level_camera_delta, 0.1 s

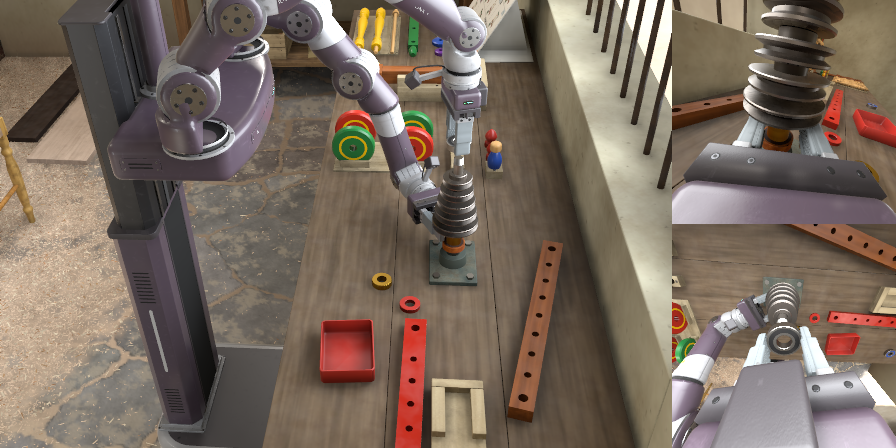R 198 757 1231, 1 100 0, 15 0 -99, 45. L 198 975 1236, 35 0 -94, -94 0 -35, 45. Base. Camera 1869, -3 61 79, 100 5 0

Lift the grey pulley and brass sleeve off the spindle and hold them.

R502500499500500500490 L504499492500499500500 B500500500
